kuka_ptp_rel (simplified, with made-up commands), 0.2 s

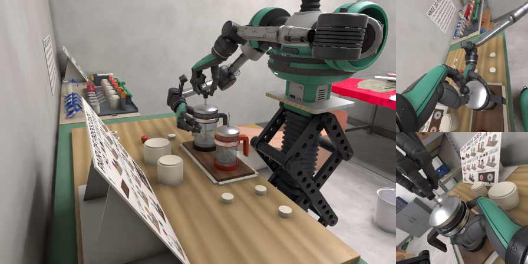R joints 23 39 -35 90 117 -65 -8, 391 -53 121, -60 72 -34, 77 64 -1, 78, tips 14 0 125, 23 96 127, 6 92 126, -10 43 56, -22 41 51. L joints 96 36 -91 121 72 -57 35, 386 -50 243, 1 0 -100, -56 83 -1, 28, tips 15 -25 124, 23 -69 125, 6 -68 125, -10 -40 66, -22 -39 60. Torso joints 325. Base. Camera 799 831 466, -38 -85 -36, -92 40 1

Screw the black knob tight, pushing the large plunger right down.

R: PTP_REL {A1 0.06, A2 0.09, A3 0.04, A4 0.21, A5 0.00, A6 0.03, A7 0.19}
R: GRIP(63.4)
L: PTP_REL {A1 0.66, A2 0.38, A3 -0.28, A4 -1.15, A5 4.05, A6 1.97, A7 -6.60}
L: GRIP(20.1)
L: SET_index({index_x 0.3, index_y 2.0, index_z 0.0})
L: SET_middle({middle_x 0.0, middle_y 2.0, middle_z 0.0})
SET_torso({t1 -1.2})
